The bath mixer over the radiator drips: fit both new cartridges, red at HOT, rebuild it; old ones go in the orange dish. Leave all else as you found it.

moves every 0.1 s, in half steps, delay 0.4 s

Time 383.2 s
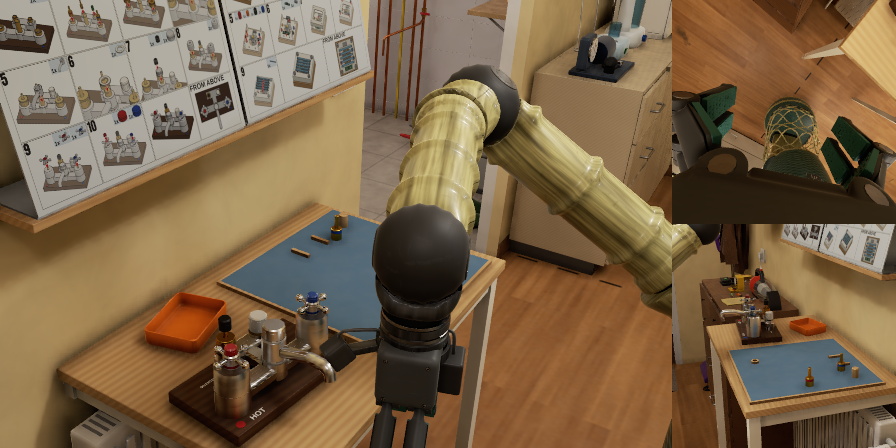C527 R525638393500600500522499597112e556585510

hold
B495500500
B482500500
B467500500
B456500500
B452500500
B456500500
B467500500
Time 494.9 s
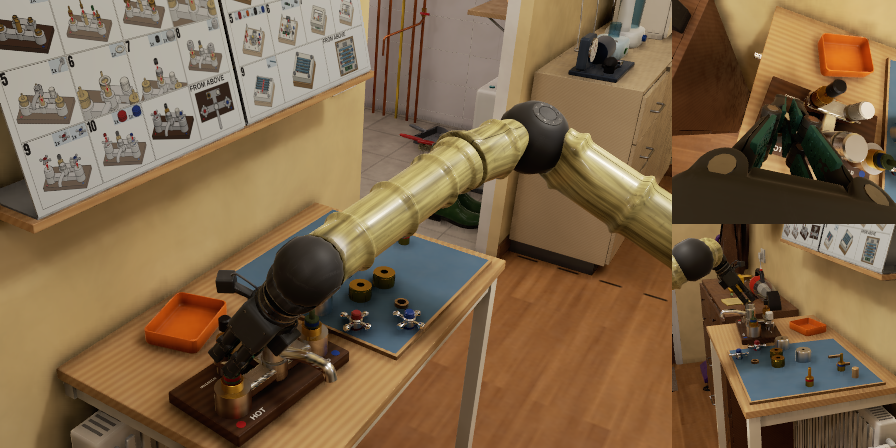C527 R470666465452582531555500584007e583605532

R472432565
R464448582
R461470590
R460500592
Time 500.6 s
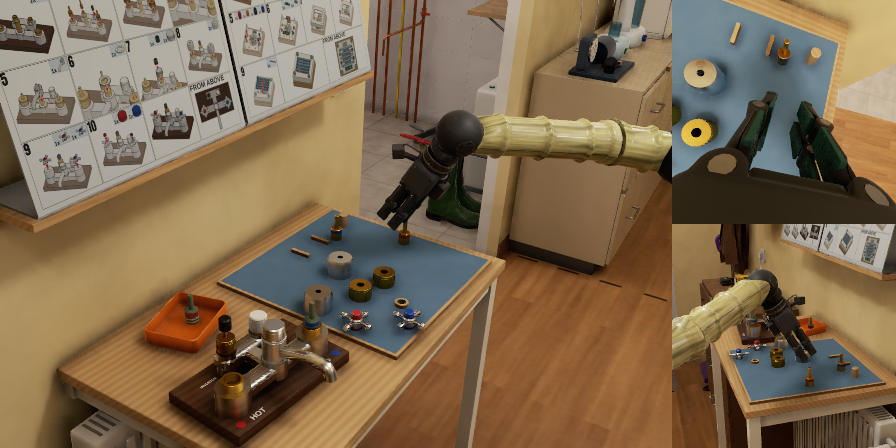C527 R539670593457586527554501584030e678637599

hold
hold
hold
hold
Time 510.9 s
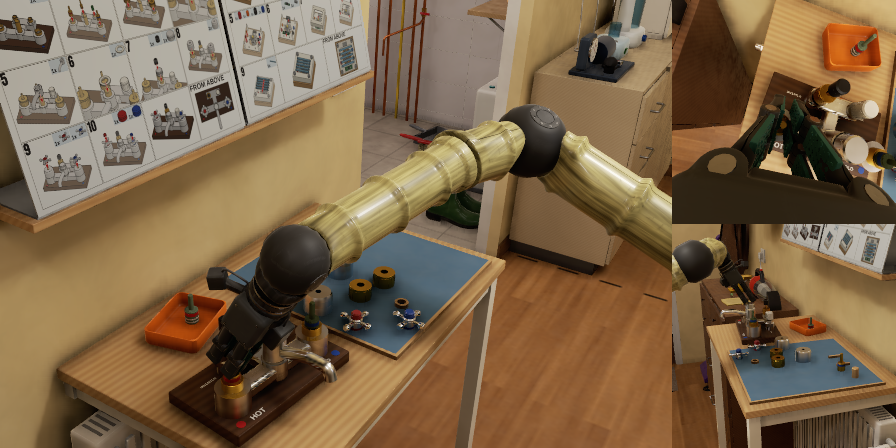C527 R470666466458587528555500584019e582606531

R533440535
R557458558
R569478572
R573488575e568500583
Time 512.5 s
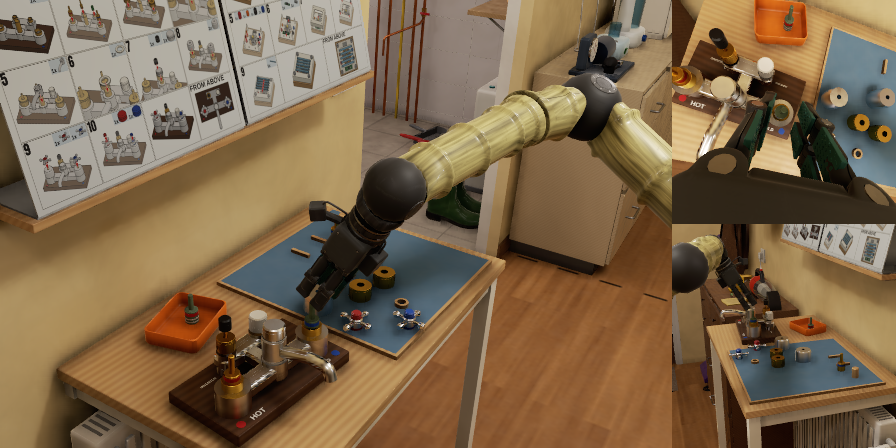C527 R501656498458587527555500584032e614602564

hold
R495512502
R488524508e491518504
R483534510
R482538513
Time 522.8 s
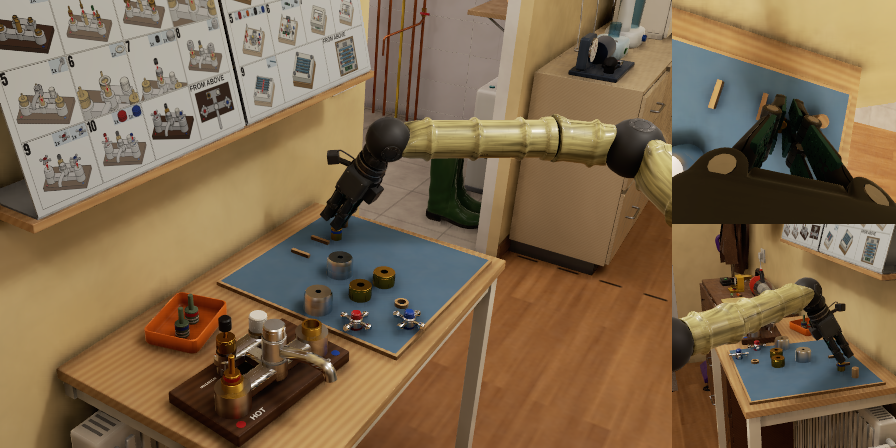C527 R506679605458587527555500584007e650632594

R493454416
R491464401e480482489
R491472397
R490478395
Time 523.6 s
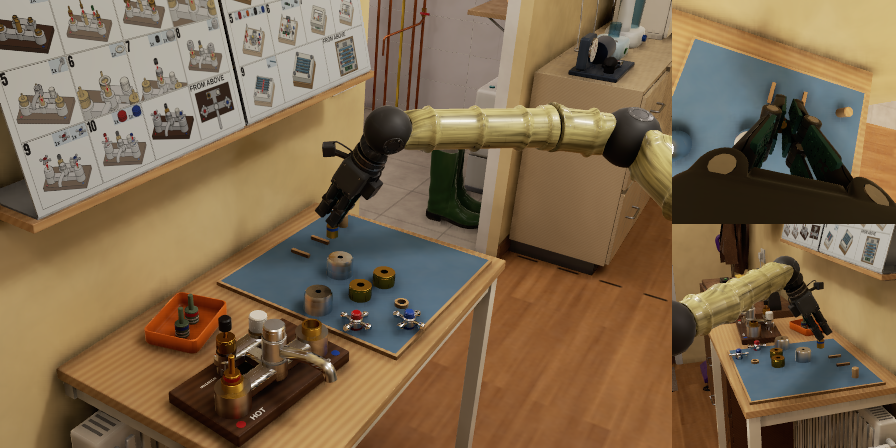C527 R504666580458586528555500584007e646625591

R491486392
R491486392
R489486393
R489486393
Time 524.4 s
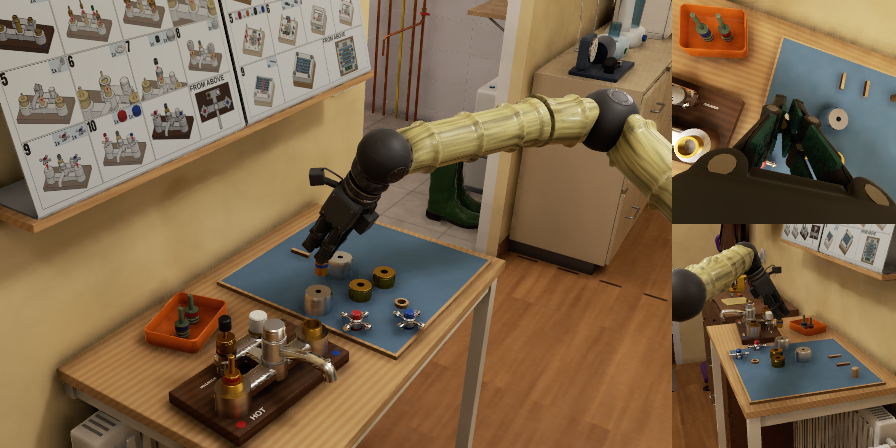C527 R499660534458587528555500584007e629613579

R493504420
R495520454
R498524481
hold
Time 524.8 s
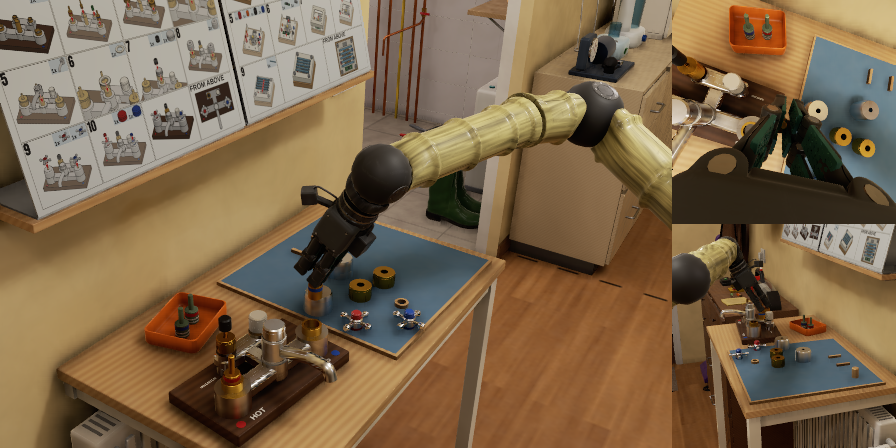C527 R498657510458587528555499584007e618607570

hold
hold
hold
R500500500
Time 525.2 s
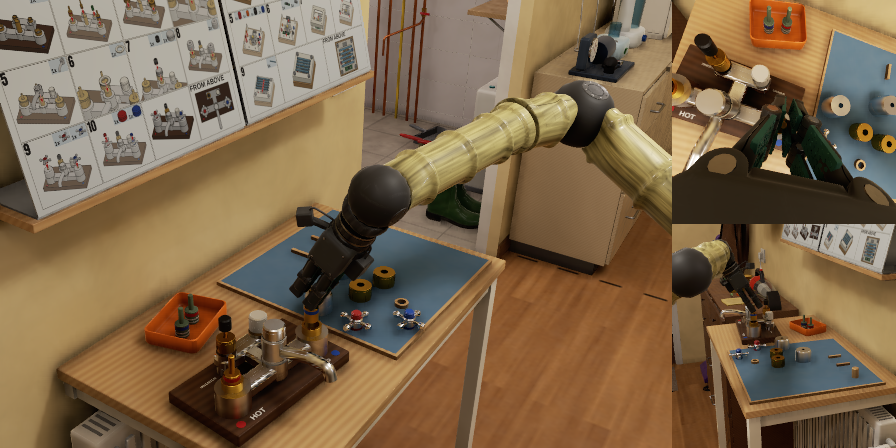C527 R497661501458587528555499584007e611605565

hold
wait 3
R501502497
R501506497
R502508499
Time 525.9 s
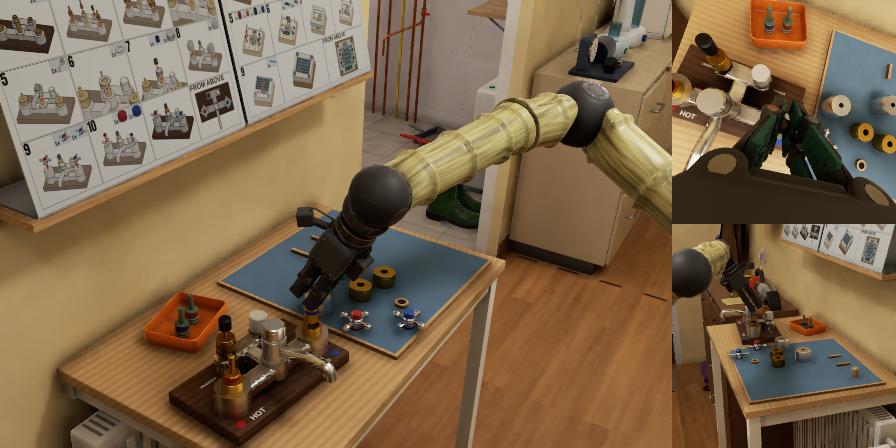C527 R497661501458587528555500584007e611605565

R500510500
R500510500
R501510497
R501510497
R501510497e498512505
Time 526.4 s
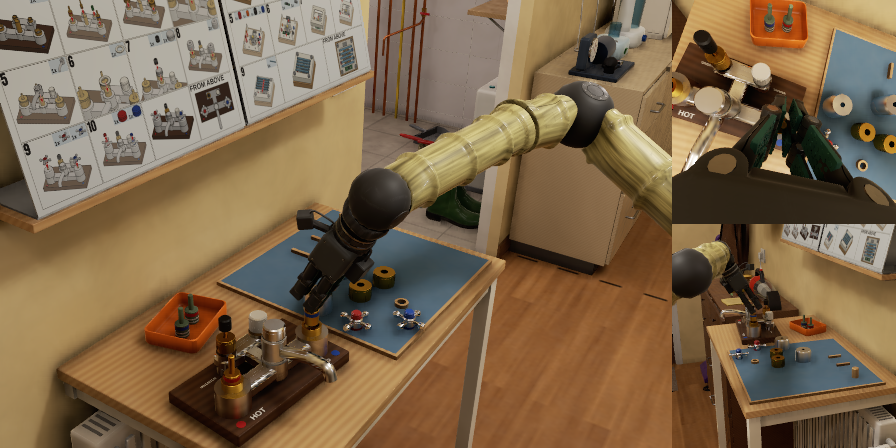C527 R497662501458587528555500584007e611606565

R499510498
R500510500
R500506500
hold
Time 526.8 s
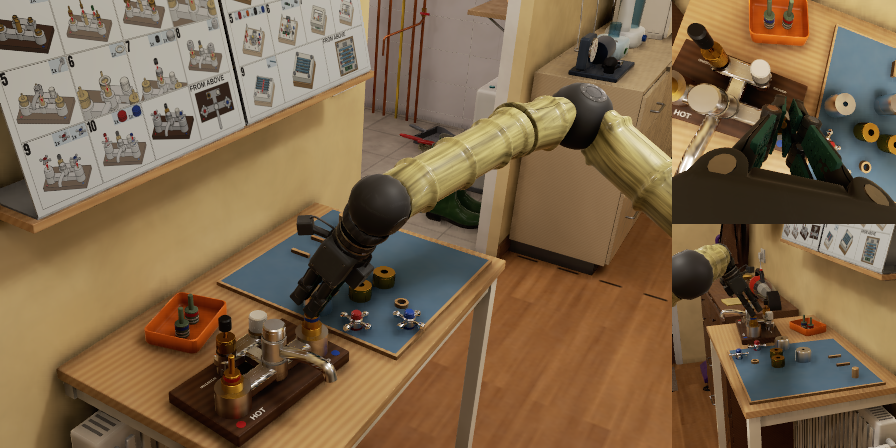C527 R497664501458587528555500584007e611606565

hold
R500502500500500500540
R500498500500500500540
R499488498500502500540
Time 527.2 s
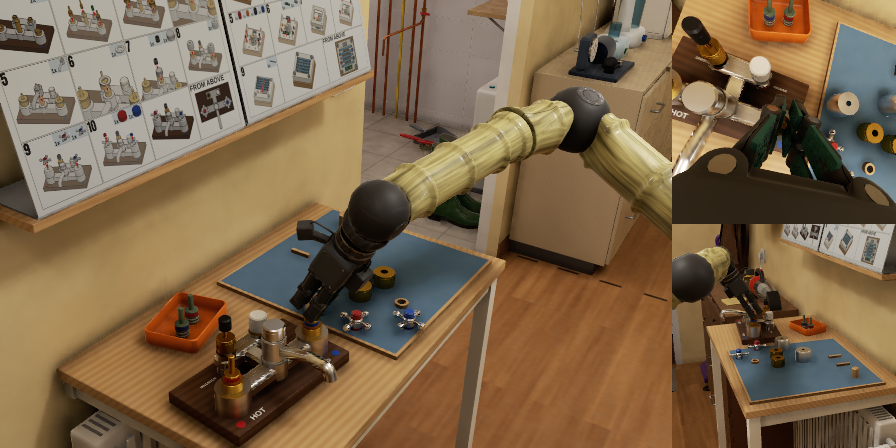C527 R497666501458587528555500584007e610608566

R500474500499508498533
R504454505495528494500
R510442513491552491500
R516452530489564490500
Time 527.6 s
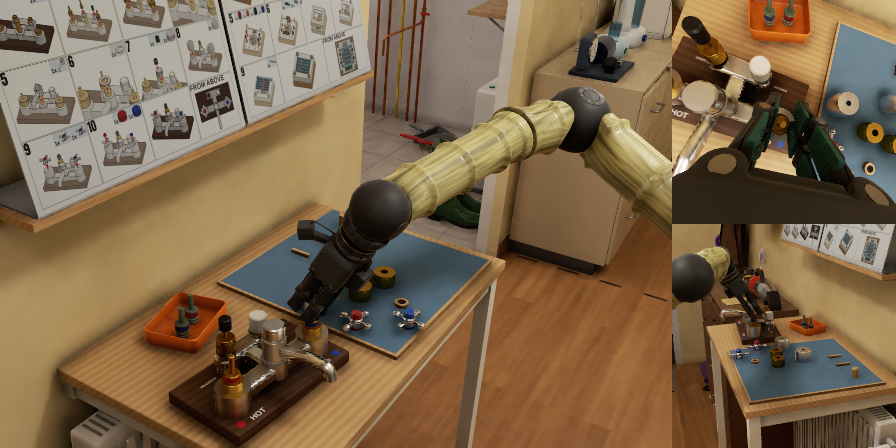C527 R497666501458587527555500584033e611608566

R523468547486566489500
R530488561485566491500
R531504565486566493500e512512517
R530516561485566496500
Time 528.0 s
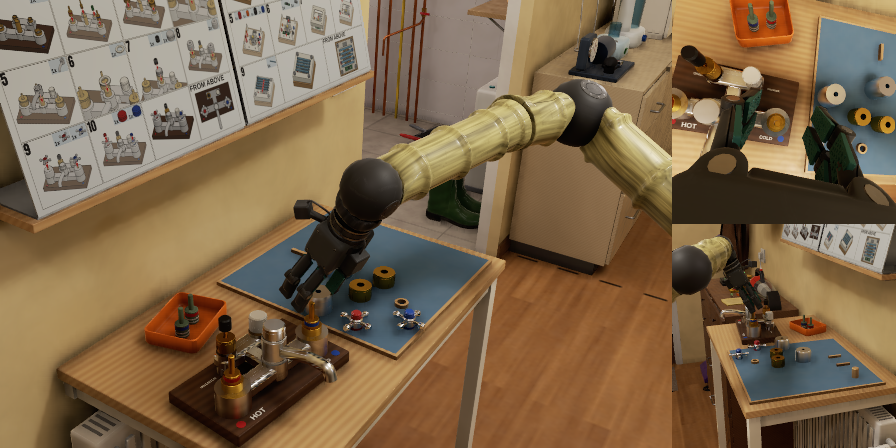C527 R498657503468589532571500570066e609603561

R530524561483568497500
R530528561482568499500
R529528559483566501500
R529528559485566505500
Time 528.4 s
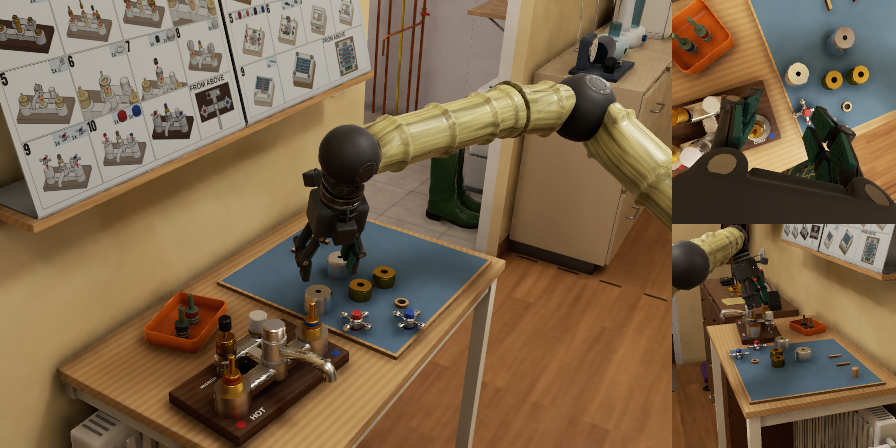C527 R504654515491594532596501527066e610602562

R528526558485566507500
R528528558486566508500
R527532556486566508500
R523540551488566512500e552536542
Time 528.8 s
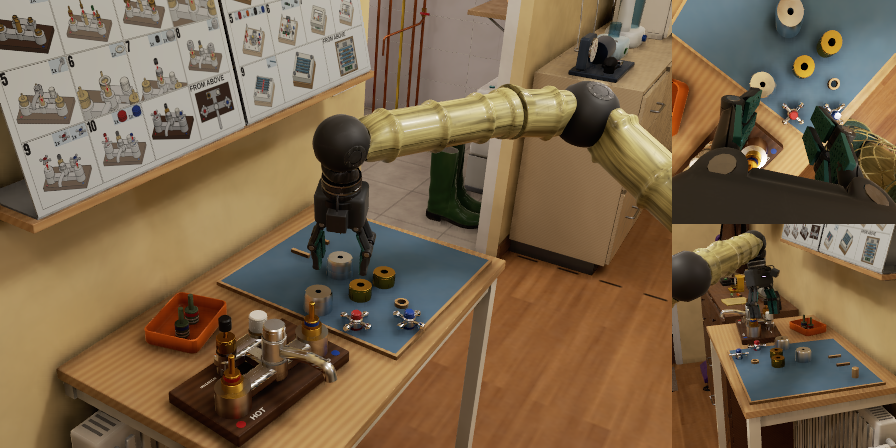C527 R510660528505598520597500476066e616607569

R520544544490562513500e548538540
R511544526493542510500
R505538506497522503500
R501522497
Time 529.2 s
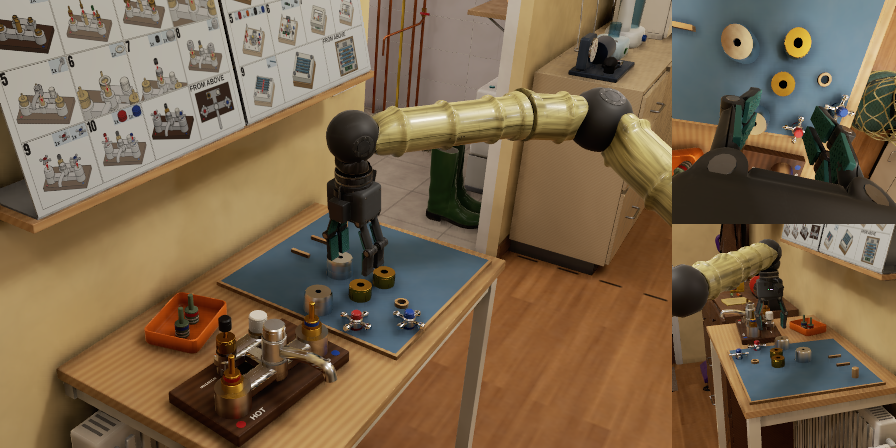C527 R516666541506600506573500432066e626612578

R499506498
hold
hold
hold
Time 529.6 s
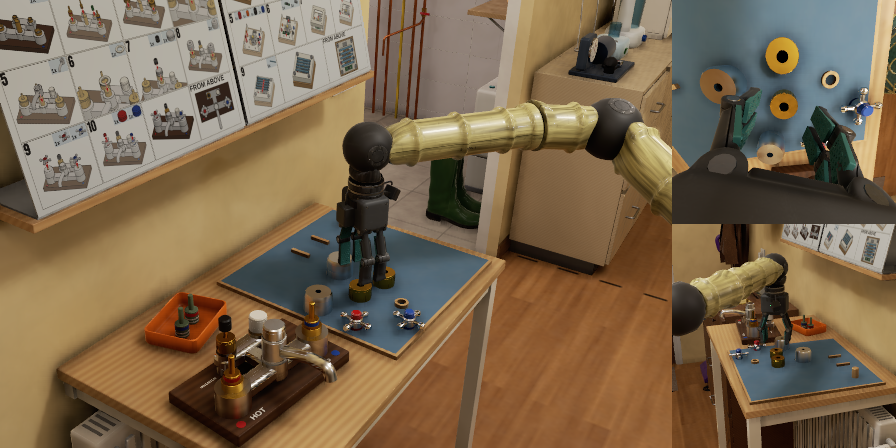C527 R519676548500600500546500411066e633619584

R502512499
R503526501
R501536502
R500540500
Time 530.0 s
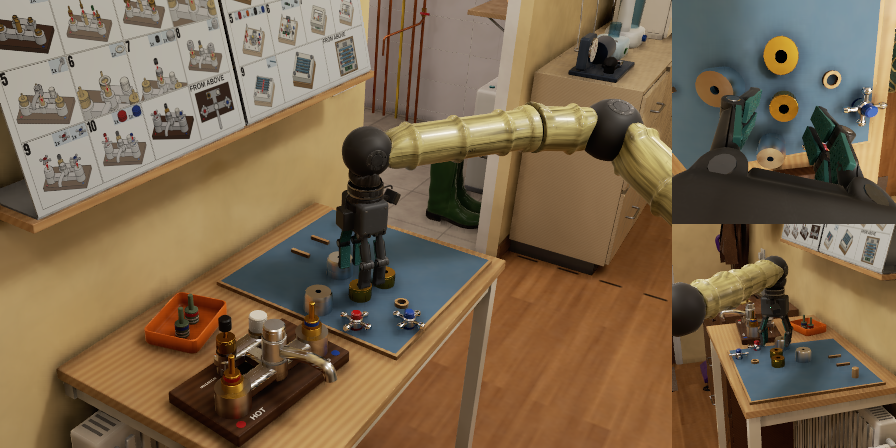C527 R519677548500600500546500411066e633619584

R502534499
R502524499
R499510498
R499502498
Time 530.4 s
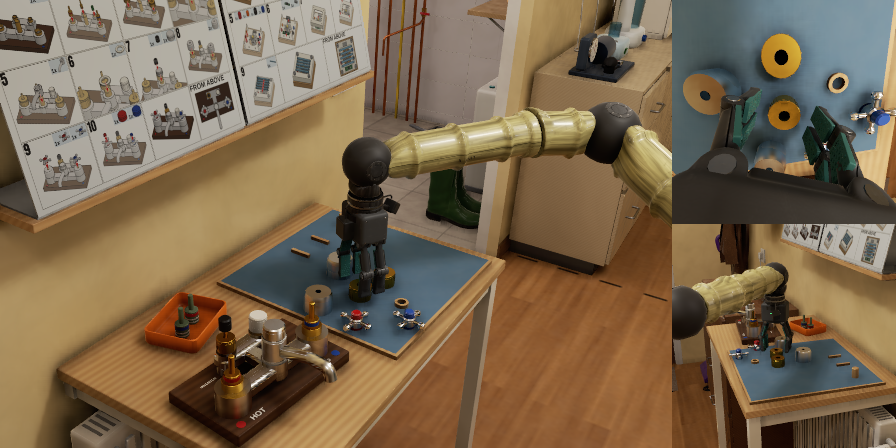C527 R519683548500600500546500411066e633621585

hold
hold
R499498498500500500460
R499498498500500500460
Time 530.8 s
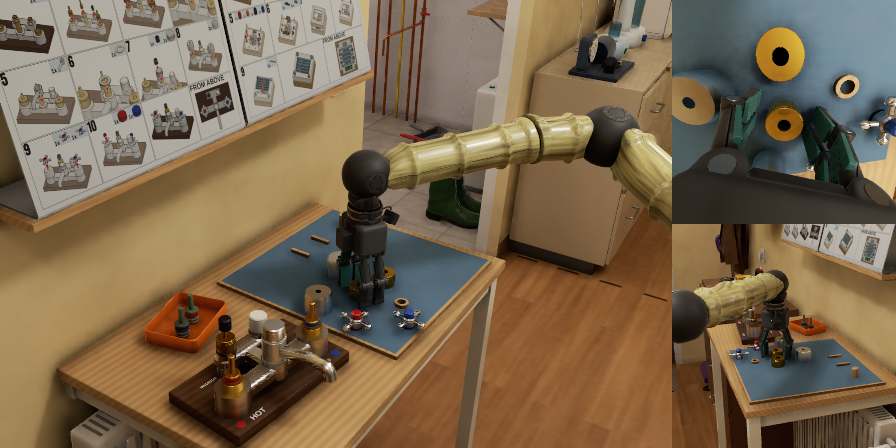C527 R519688548500600500546500411066e633623585

R501498497500500500460
R502500499500500500460
R500500500500500500490
R500500500500500500490
R499490498500496500490
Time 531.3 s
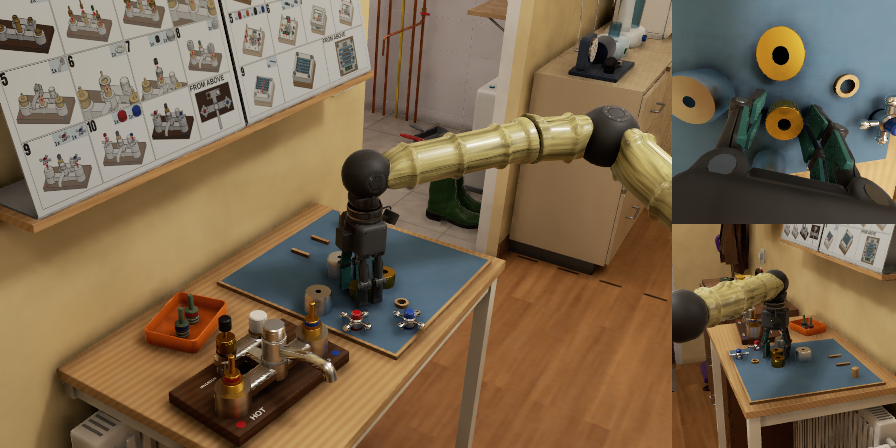C527 R519687548500600500546500411043e633623585

R499472498500488500500
R496448491501472502500
R489426476500452500500
R477420458500436500500
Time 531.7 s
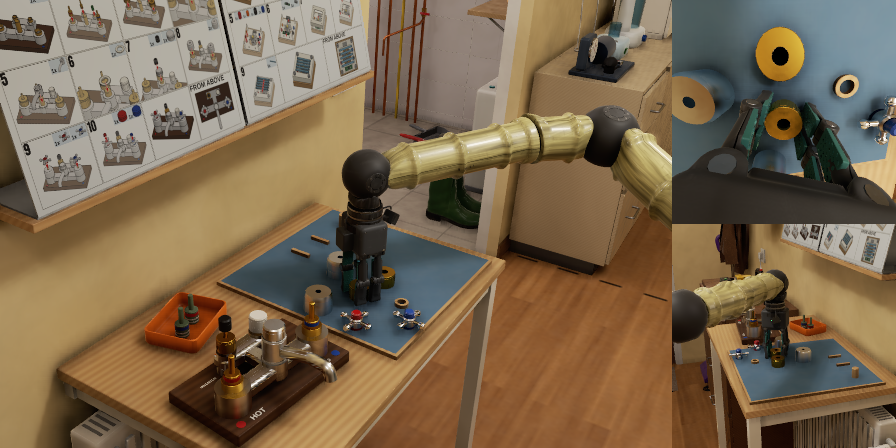C527 R519687548500600500546500411039e633623585

R464428439502430499500
R458440425502428499500e443480462
R454448418500426500500
R452454418500428500500
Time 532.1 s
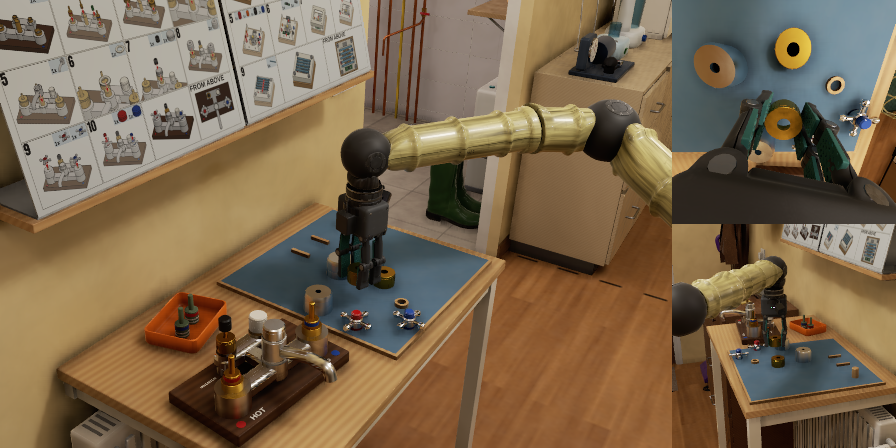C527 R517675545500600500569500427039e632619584

R452454416500428500500
R451458415500426500500
R450466413501426502500
R450476413499428503500
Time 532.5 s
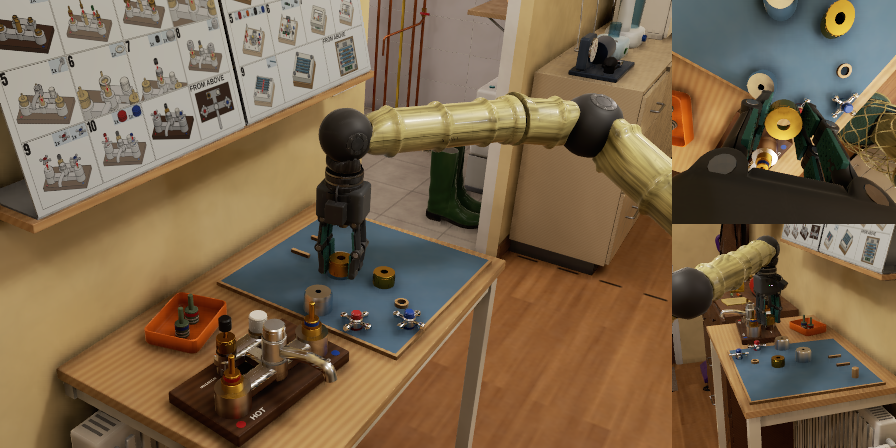C527 R508662529500600500597500474039e621614575

R449484411500426500500
R448490409500426500500
R447492406501428502500
R447496407501428502500
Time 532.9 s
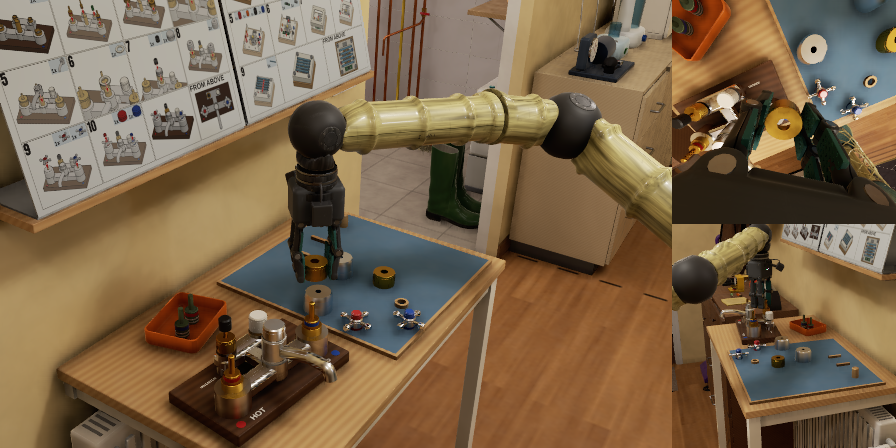C527 R497654510500600500595500530039e606610563

R448498409500426500500
R446502408500426500500
R446508410499428503500
R456524421499432503500
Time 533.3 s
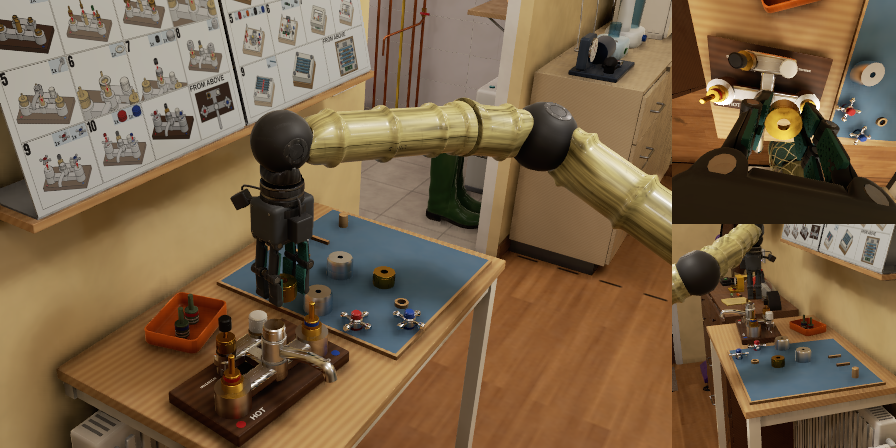C527 R485652490500600500565499576039e592610549

R472552447501444502500
R484564474501464502500
R494556492498484501500
R499532498
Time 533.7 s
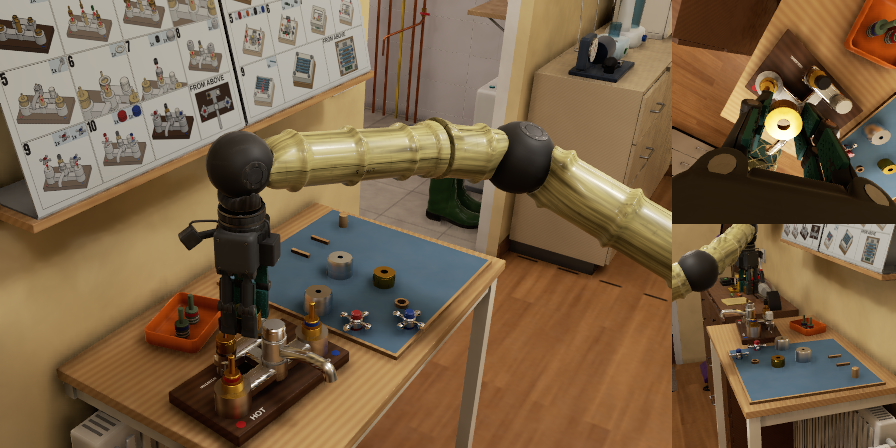C527 R474653470501600500515500599039e578613531

R502512499
hold
hold
hold
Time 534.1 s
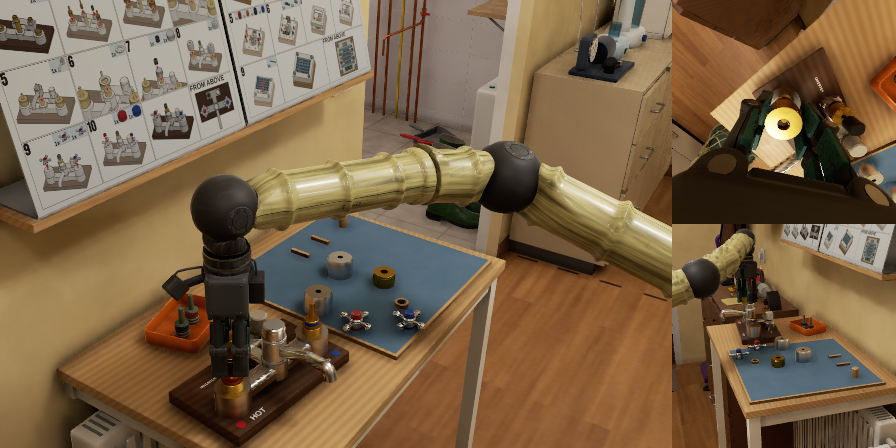C527 R471665465500600500492500600039e573620526

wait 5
R500502500
R498506501
R497508499
R499508498
R500508500
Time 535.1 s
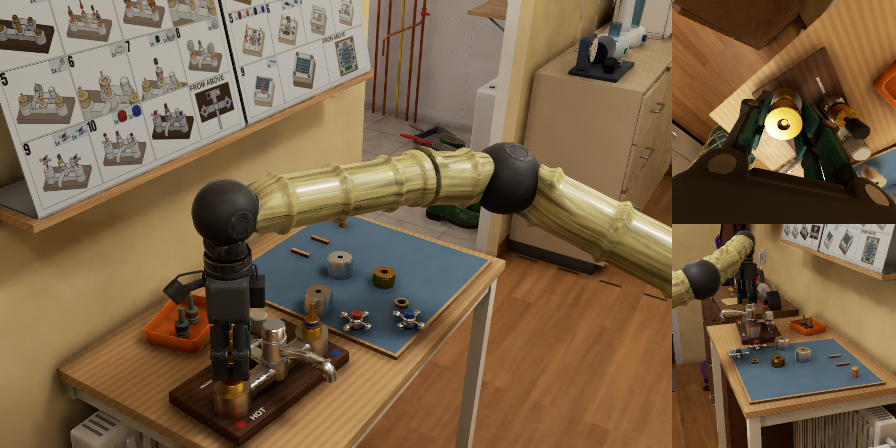C527 R471666465500600500493500600039e573620527

R500508500
R500510500
R502510499
R502508499
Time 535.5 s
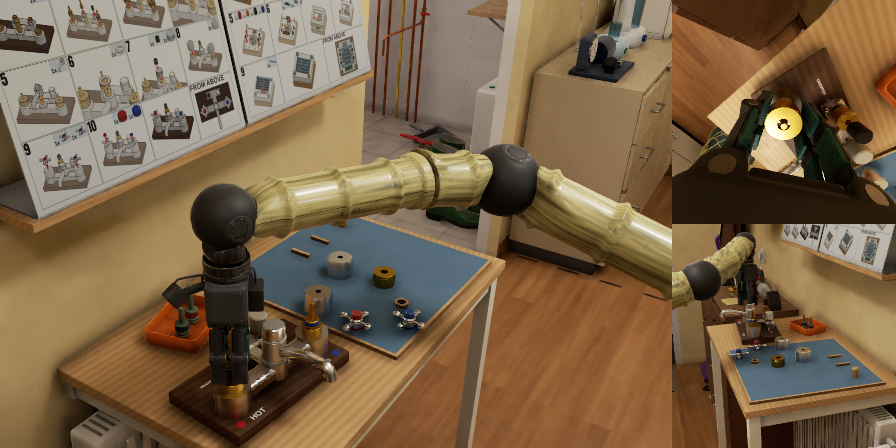C527 R470668465500600500493500600039e573621527

R500508500
R500510500
R502510499
R500498500
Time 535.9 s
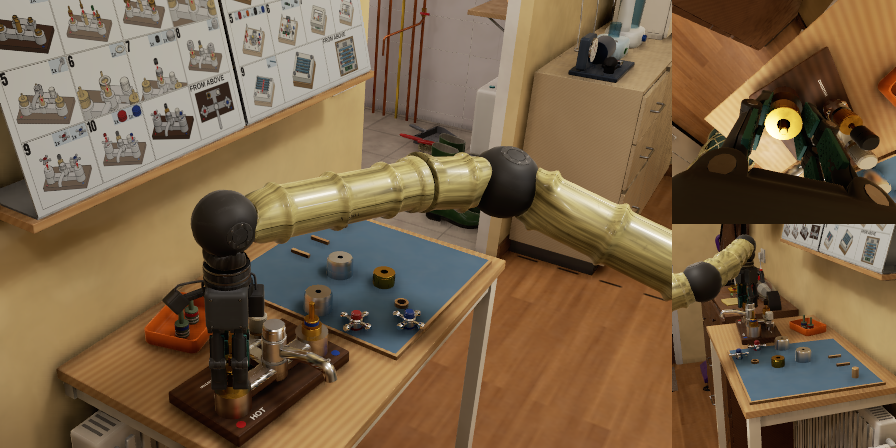C527 R470670465500600500493500600039e573622527

hold
hold
hold
hold
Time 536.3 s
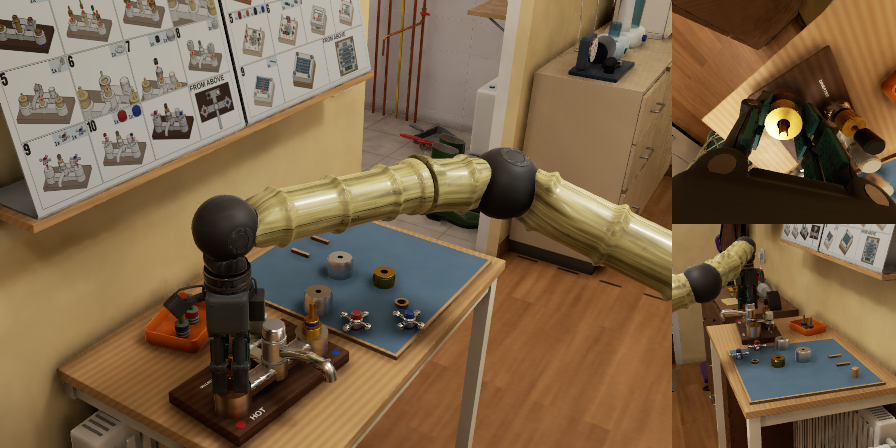C527 R470672465500600500493500600039e573623528

hold
R499500498500522500500
R499500498500550500500
R499502498500576500500
R499502498500594500500
R499502498500602500500
R499500498500604500500
R499500498500604500500
